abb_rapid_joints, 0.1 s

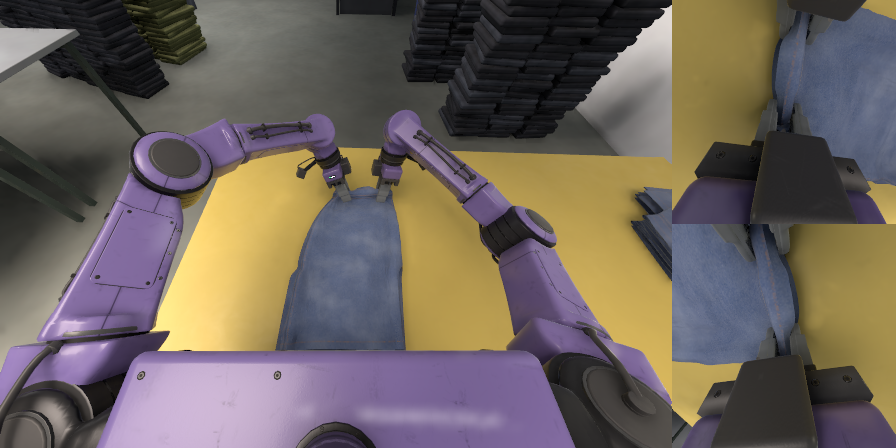R joints 68 25 116 70 -56 -129 -3, 566 -139 798, -19 11 -98, 98 -1 -20, 20. L joints 103 3 50 57 -8 -73 -38, 567 -32 800, -18 -38 -91, -98 1 19, 21. Torso joints 641. Base. Head 0 58. Camera 117 0 1343, 53 0 -85, 0 -100 0
T_ROB_R: MoveAbsJ [68.2,25.2,116.3,69.5,-56.1,-128.7,-2.6], vmax, fine, tool0;
T_ROB_R: g_MoveTo 20.4;
T_ROB_L: MoveAbsJ [103.3,3.1,50.1,57.4,-7.8,-73.2,-37.6], vmax, fine, tool0;
T_ROB_L: g_MoveTo 21.4;
Set_torso [641.3];
Set_base [0.0,0.0,0.0];
Set_head [-0.1,57.9];

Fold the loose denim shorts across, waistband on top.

T_ROB_R: MoveAbsJ [69.4,23.3,115.2,64.7,-51.5,-132.1,-1.9], vmax, fine, tool0;
T_ROB_R: g_MoveTo 11.0;
T_ROB_L: MoveAbsJ [100.9,1.3,50.7,52.2,-4.1,-79.9,-35.5], vmax, fine, tool0;
T_ROB_L: g_MoveTo 11.6;
Set_torso [640.2];
Set_base [-0.1,0.0,0.0];
